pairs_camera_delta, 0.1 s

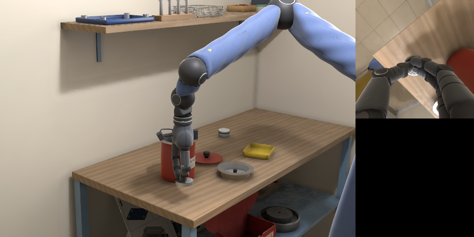R 15 184 1613, 0 95 30, -18 -30 94, 0, tips 0 -13 175, 15 0 171, -15 15 177. Base. Camera 708, 1 -96 -27

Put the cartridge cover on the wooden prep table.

position x=+1 y=+42 z=-4 rotation rx=-0.1 ry=-1.6 rz=+0.1 thumb thumb_x=+0 thumb_y=+5 thumb_z=-2 index index_x=+0 index_y=+0 index_z=+0 middle middle_x=+1 middle_y=-5 middle_z=-2 | base forward=+0 left=+0 turn_left=+0.0
